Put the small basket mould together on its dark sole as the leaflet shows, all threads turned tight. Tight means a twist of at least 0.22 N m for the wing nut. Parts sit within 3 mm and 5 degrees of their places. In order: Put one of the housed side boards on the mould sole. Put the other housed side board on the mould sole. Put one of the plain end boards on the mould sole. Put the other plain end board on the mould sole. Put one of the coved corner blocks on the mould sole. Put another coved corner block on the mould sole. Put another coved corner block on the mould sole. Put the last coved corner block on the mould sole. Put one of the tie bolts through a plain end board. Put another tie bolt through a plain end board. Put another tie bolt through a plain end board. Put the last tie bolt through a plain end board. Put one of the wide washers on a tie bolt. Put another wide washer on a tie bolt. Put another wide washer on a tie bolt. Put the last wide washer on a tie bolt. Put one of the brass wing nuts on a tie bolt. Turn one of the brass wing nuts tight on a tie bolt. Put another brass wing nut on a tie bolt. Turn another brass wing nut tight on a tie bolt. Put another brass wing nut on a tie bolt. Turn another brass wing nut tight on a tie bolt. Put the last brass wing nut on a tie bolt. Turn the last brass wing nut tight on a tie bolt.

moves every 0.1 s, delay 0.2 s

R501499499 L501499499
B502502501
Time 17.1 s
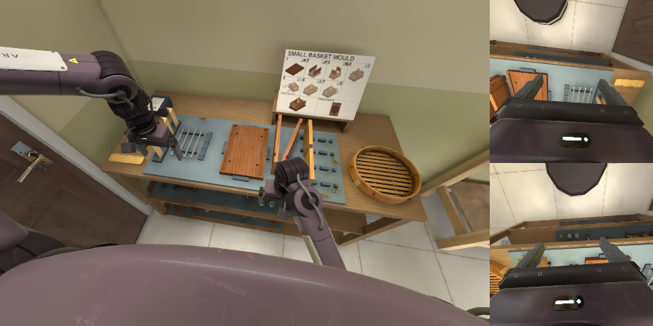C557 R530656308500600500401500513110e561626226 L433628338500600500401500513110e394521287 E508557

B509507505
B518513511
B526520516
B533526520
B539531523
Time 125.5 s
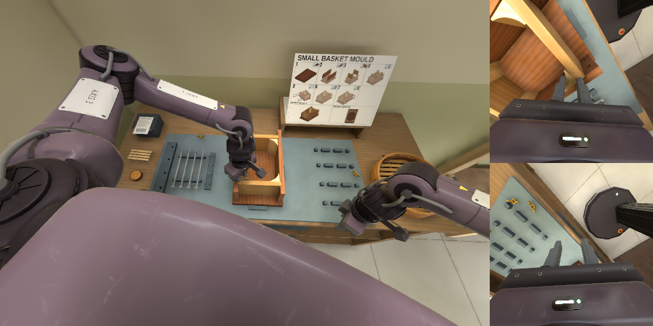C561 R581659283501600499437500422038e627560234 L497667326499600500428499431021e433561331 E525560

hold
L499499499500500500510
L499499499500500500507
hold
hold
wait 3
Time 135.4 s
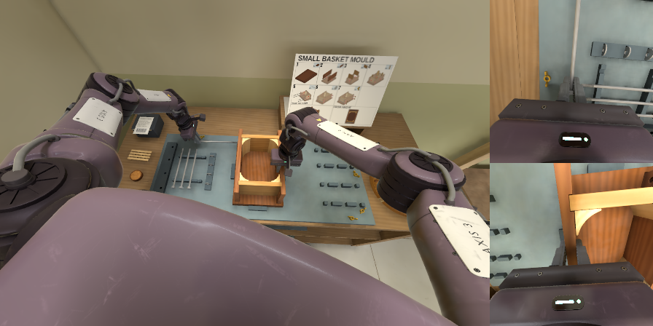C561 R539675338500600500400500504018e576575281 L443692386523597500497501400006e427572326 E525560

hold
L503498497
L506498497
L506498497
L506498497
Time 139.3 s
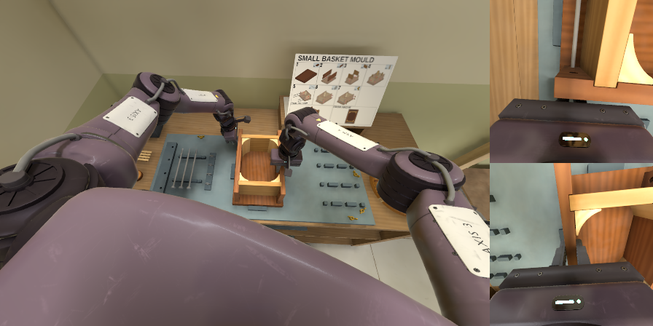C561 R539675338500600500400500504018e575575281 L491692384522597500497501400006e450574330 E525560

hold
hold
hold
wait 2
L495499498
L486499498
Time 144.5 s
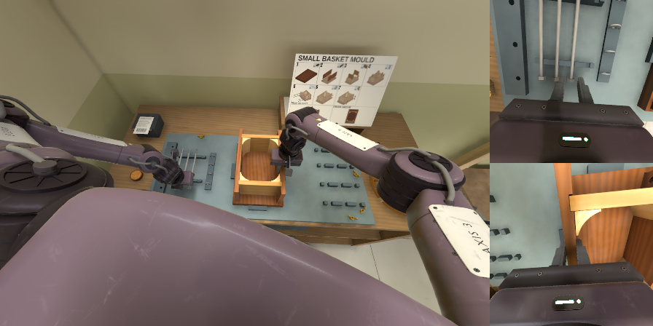C561 R539675338500600500400500504018e576575281 L438689329501598522600500497023e391561299 E525560

hold
L501500500
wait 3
L501510501
L501520503
L501520504e513513513
L501516503
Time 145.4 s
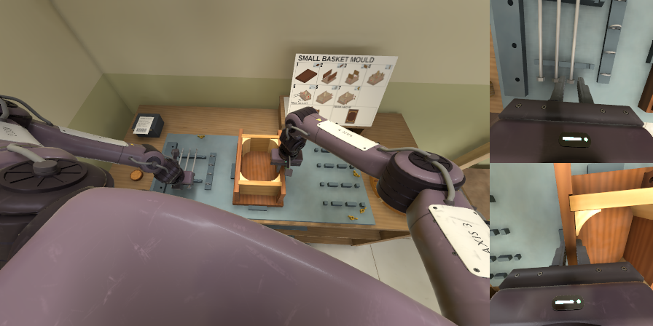C561 R539675338500600500400500504018e576575282 L438693330501598522600500496023e393564302 E525560

L501511502501500500500
L499508500
L500504500
hold
hold
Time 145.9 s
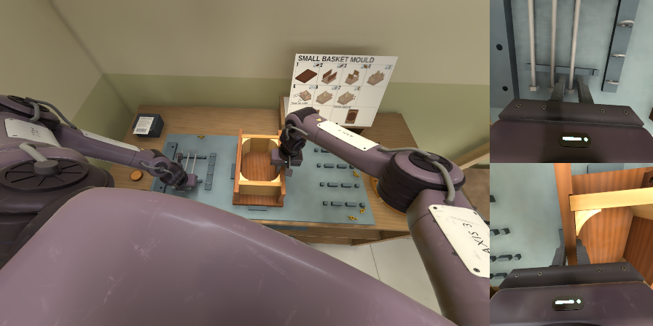C561 R539675338500600500400500504018e576575281 L438700332501597522600500496023e396568305 E525560

L500499499500500500476
hold
hold
hold
hold
hold
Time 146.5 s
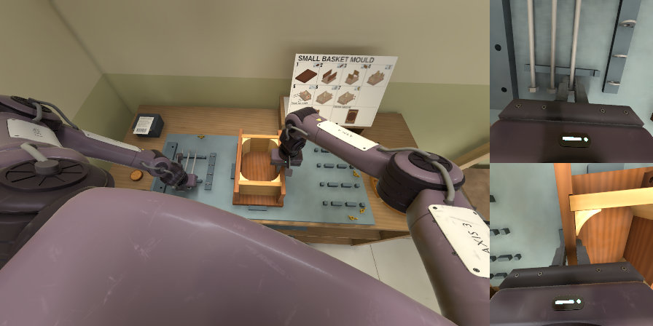C561 R539675338500600500400500504018e576575281 L438701332501598522600500496006e396568305 E525560

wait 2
L501495499
L501491499500501500500
L501485498500508501500
L501481497499516501500
L500480496497524502500
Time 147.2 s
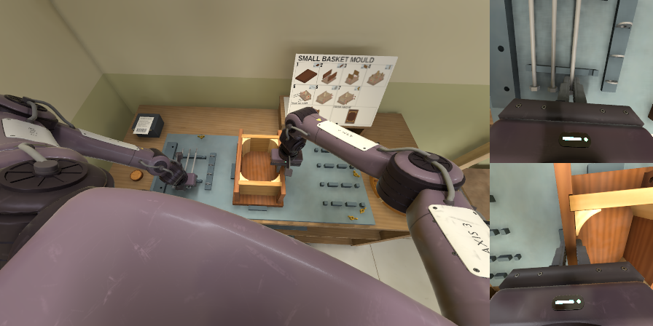C561 R539675338500600500400500504018e576575281 L438697332501598522600500491006e395566304 E525560

L500482496497529502500
L500484494498532501500
L500486492498532500500
L499488489498532500500
L498490486499532500500
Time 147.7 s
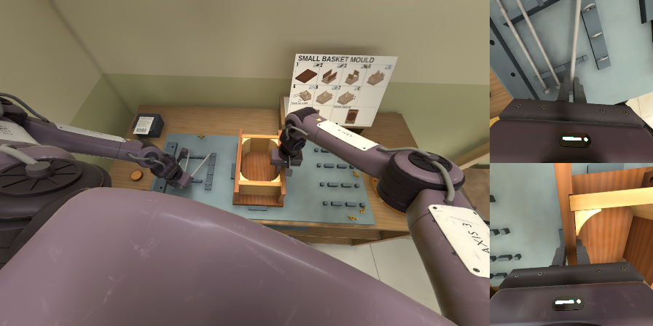C561 R539675338500600500400500504018e576575281 L438688330509599514581501441006e390559299 E525560

L497495485500532499500
L497499484500533498500
L496503483501533498500
L497505484501531497500
L500509487501528497500
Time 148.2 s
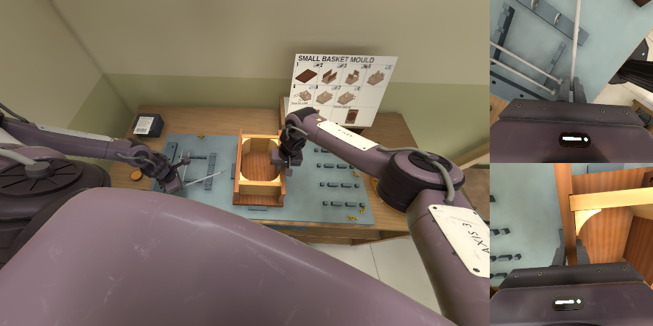C561 R539675338500600500400500504018e576575281 L436687322517598505531499405006e387556295 E525560

L504511490501524497500
L510509493501515498500
L514505496
L512502497
L507500498
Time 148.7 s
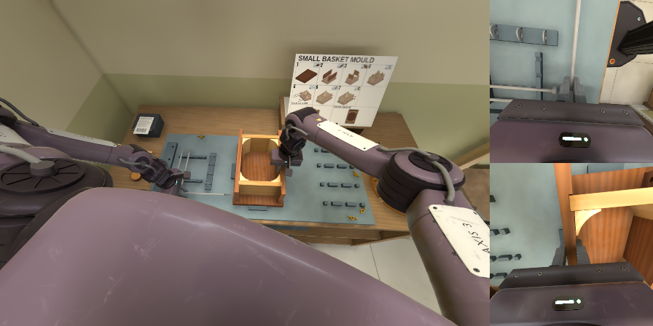C561 R539675338500600500400500504018e576575281 L440692317522598499496500400006e389560298 E525560

hold
L501499499
L501499499
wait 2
L502499498
L504499498
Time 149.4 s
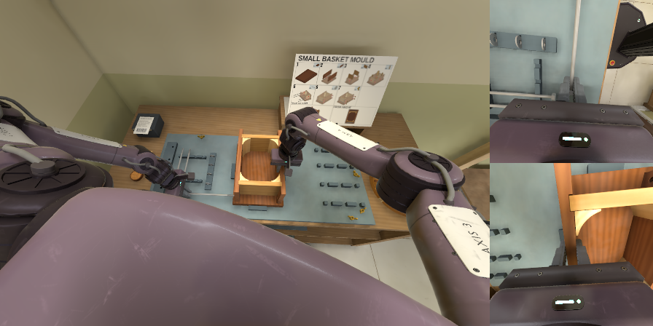C561 R539675338500600500400500504018e576575281 L442692317522598499496500400006e390560299 E525560

L505499498
L505499499e503500505
L505499499e504500506
L505498499
hold
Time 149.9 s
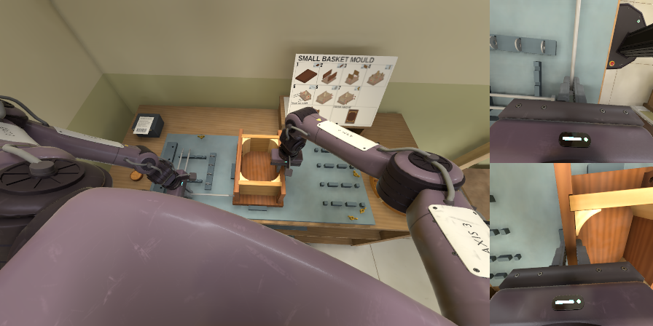C561 R539675338500600500400500504018e576575281 L443692317522598500496500400006e391561300 E525560

hold
hold
L505499499
L512499498
L526499498
L537499497
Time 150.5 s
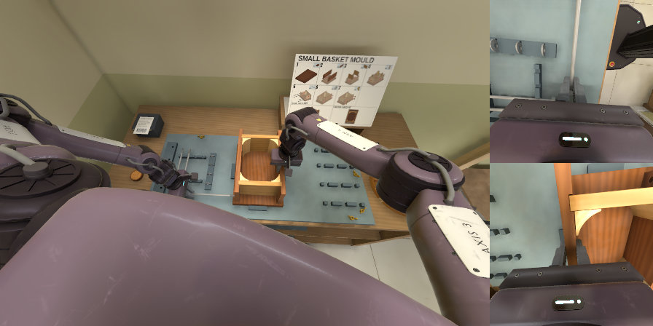C561 R539675338500600500400500504018e576575281 L446692317522598499496500400006e392561301 E525560

L543499497
L544499497
L544499497
L542499496
L537499497
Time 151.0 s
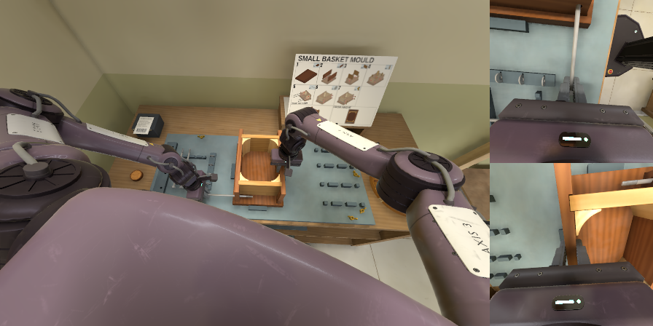C561 R539675338500600500400500504018e576575281 L466692316522598499496500400006e402569310 E525560

L531498497e522510514
L523498498e519506512
L518499498
L511499498
L506499498
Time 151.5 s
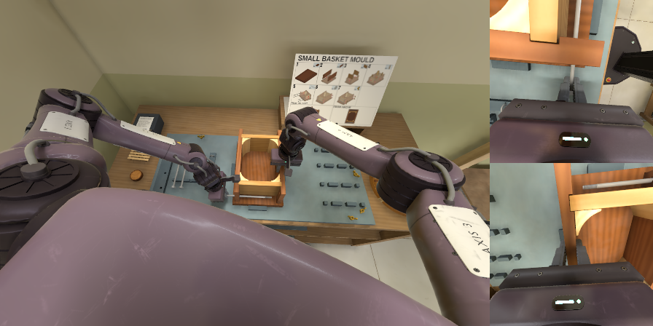C561 R539675338500600500400500504018e576575281 L483692316521598500496500400006e412574317 E525560

L503499499
L502499499
hold
hold
hold
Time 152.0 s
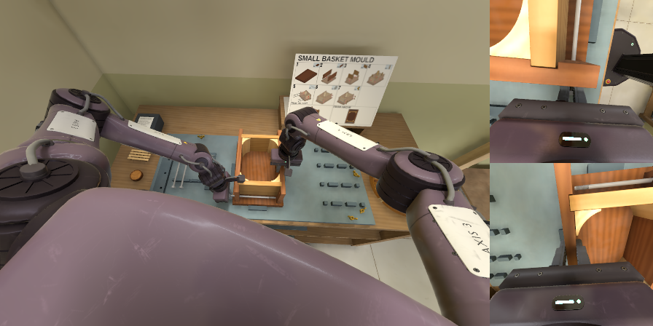C561 R539675338500600500400500504018e576575281 L486692315522598499496500400006e413575318 E525560

L502499499
L504499498
L505498498
L505499499
L506499499
L505499498
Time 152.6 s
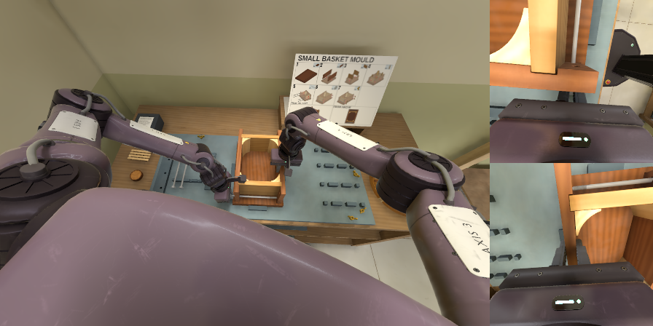C561 R539675338500600500400500504018e576575281 L487692315522598500496500400006e414575318 E525560

L503499498
L501499499
hold
hold
L501499499500500500522
hold
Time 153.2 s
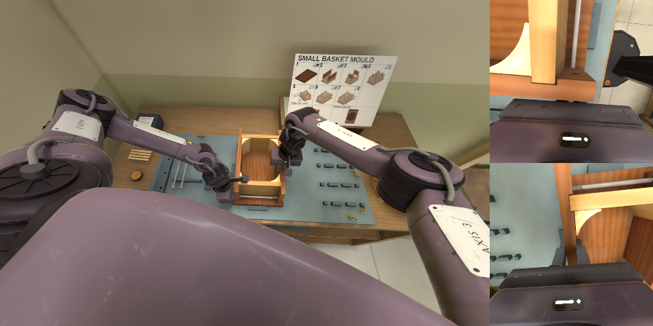C561 R539675338500600500400500504018e576575281 L489692315522598499496500400006e415576319 E525560

hold
hold
hold
hold
L495499499
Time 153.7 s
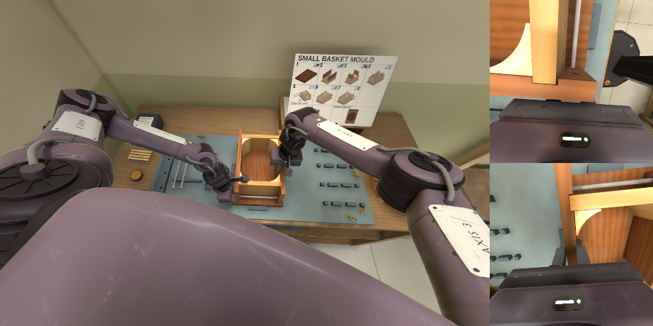C561 R539675338500600500400500504018e576575281 L489692315522598499496500400028e415576319 E525560

L486499499
L478500499
L477500500
L482499499
L492499498
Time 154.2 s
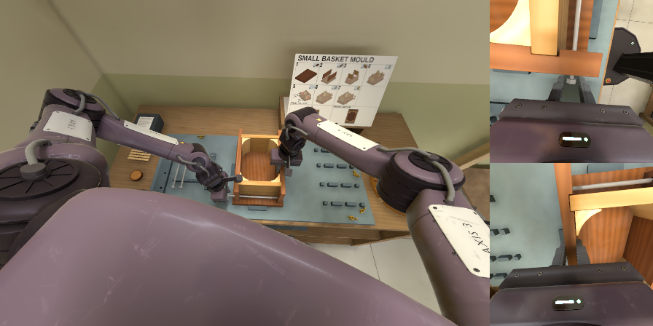C561 R539675338500600500400500504018e575575281 L481692316522598499496500400028e409573316 E525560

hold
hold
L501499499501500500472
hold
L500500499500500500500
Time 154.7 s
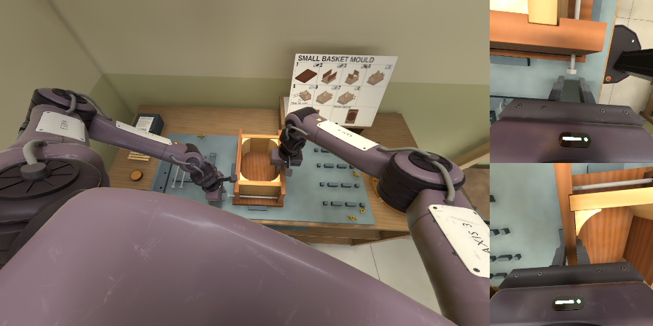C561 R539675338499600500400499504018e576575281 L479692316522598500496501400028e408572315 E525560

hold
L500499499
hold
L506499498
L515499498
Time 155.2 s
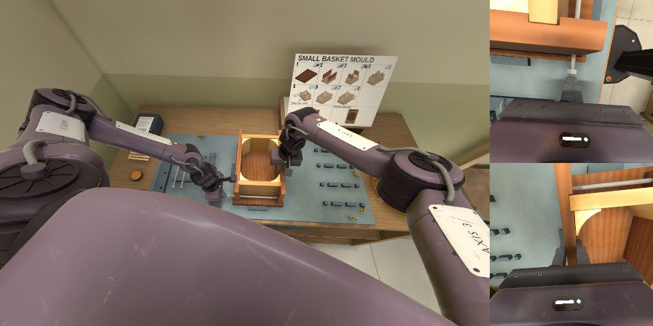C561 R539675338500600500400500504018e576575281 L479692316522598500496500400000e408572315 E525560

L520499498
L519499498
L513499498
hold
hold
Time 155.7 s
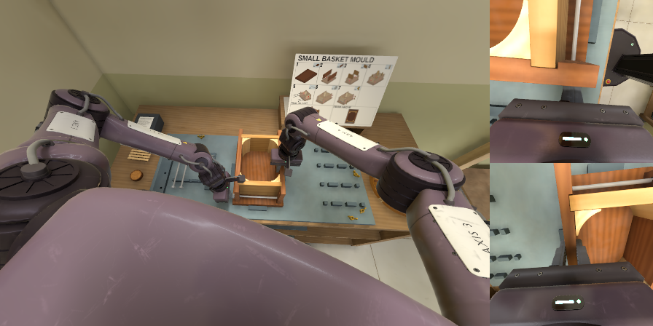C561 R539675338499600500400499504018e575575281 L487692315522598500496500400000e413575318 E525560

hold
L495498499
L489496500500499500500
L481496502500492501500
L476497504499483502510
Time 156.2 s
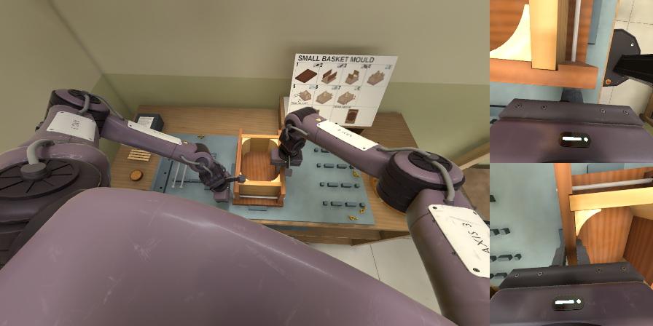C561 R539675338500600500400500504018e575575281 L484691316522598500497500400000e411574317 E525560

L469499507499475503507
L463499508499470503511
L460499509499467502500
L460498510500466502507
L460498510501467502500
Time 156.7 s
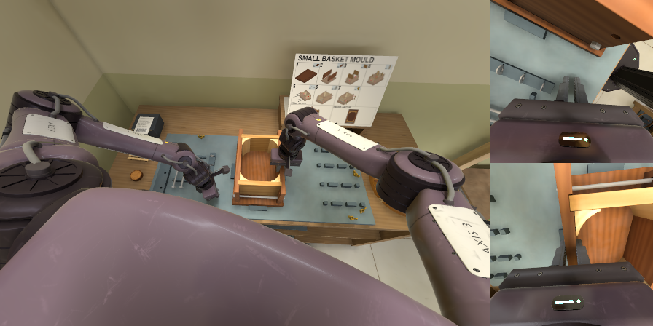C561 R539675338500600500400500504018e576575281 L467690320516598507543499410004e400569309 E525560

L460499510501467501520
L461499510502467500500
L461498510502468500500
L460498509502468499500
L462498510503469499500
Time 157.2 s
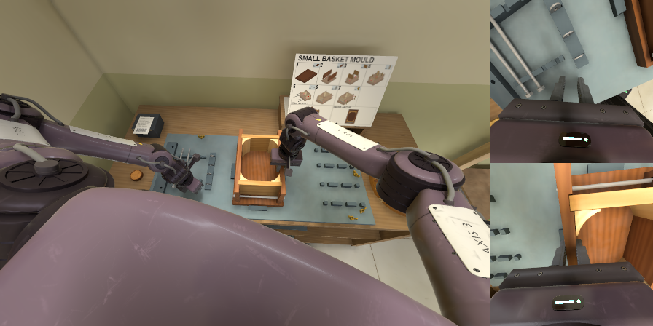C561 R539675338500600500400500504018e576575281 L445690326507598516588501453024e392563301 E525560

L470499507503475499500
L478499505503482499500
L486499502502489499500
L493499501501494500500
L497499499500497500500
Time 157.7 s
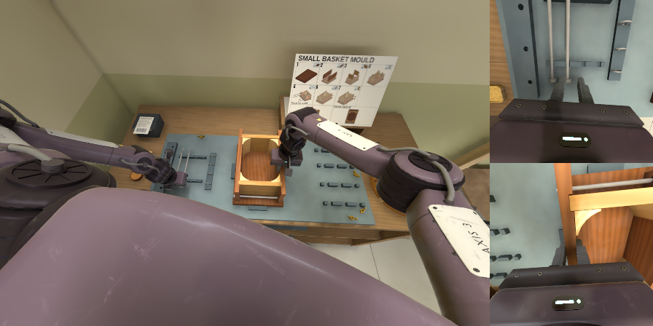C561 R539675338500600500400500504018e576575281 L430690330502597522600500493024e388559296 E525560

hold
hold
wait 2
L501513502
L501526505501499500500
L500525504e514518516
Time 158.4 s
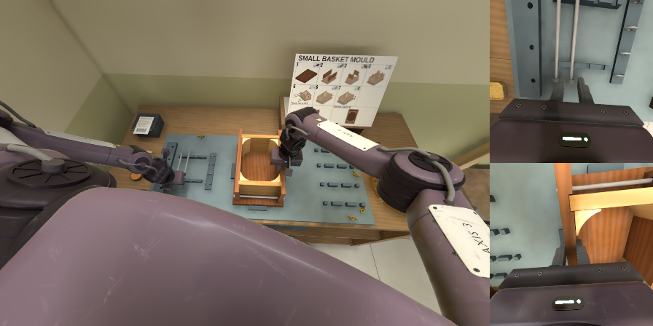C561 R539675338500600500400500504018e576575281 L429690330501597522600500496024e389560297 E525560

L500517503e511512512
L501507502
hold
hold
L500499499500500500476
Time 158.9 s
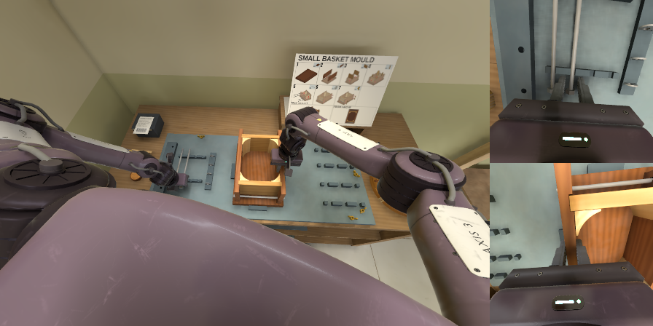C561 R539675338500600500400500504018e576575281 L429700332501597523600500497024e393566301 E525560

hold
hold
hold
hold
hold
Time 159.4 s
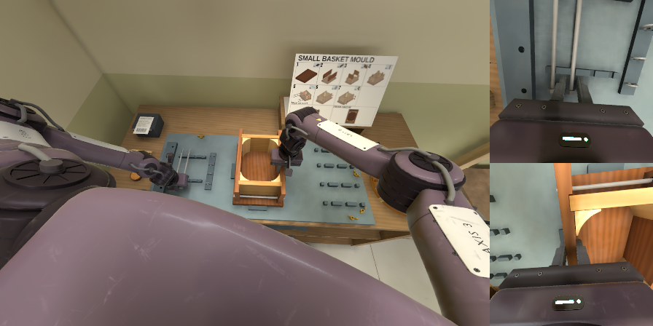C561 R539675338500600500400500504018e576575281 L429700332501597523600500497007e393566301 E525560

hold
hold
L500495499
L500488499500502500500
L501473499499509501500
L502460500498518502500
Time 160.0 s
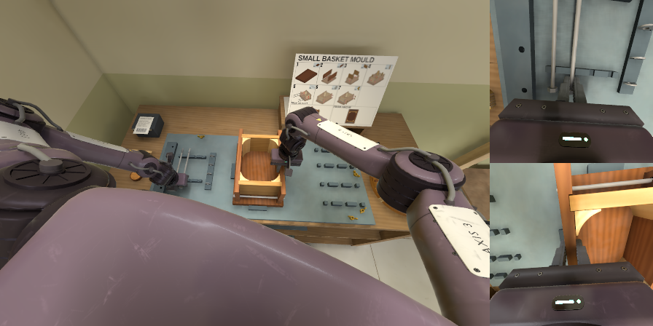C561 R539675338500600500400500504018e576575281 L429698332501597523600500496006e392564300 E525560

L503453507497525502500
L504453515497530501500
L505461525497532501500
L507470535498532501500
L508481544498532500500
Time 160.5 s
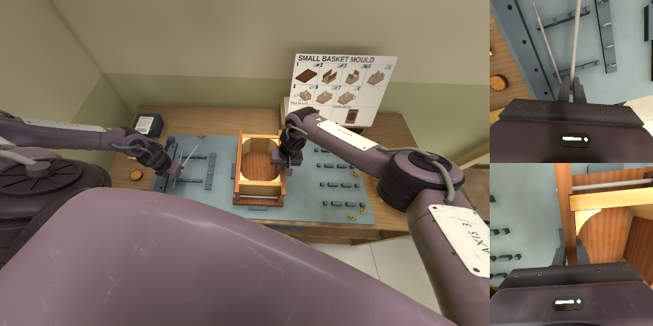C561 R539675339500600500400500504018e576575282 L430676339508598515586501450006e386553292 E525560

L509490548499532499500
L509495548500532498500
L509498548501531498500
L509500548502531498500e534513539
L509504546502531497500e541514540
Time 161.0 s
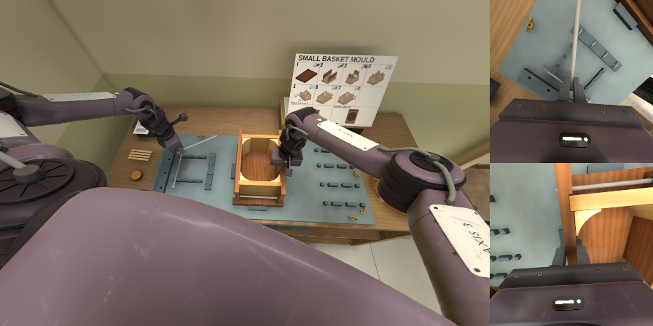C561 R539675338500600500400500504018e576575281 L434671365517598506542498409006e395559305 E525560

L510508542502528497500
L512513532502523498500
L514509521502514499500
L514504509
L511501501
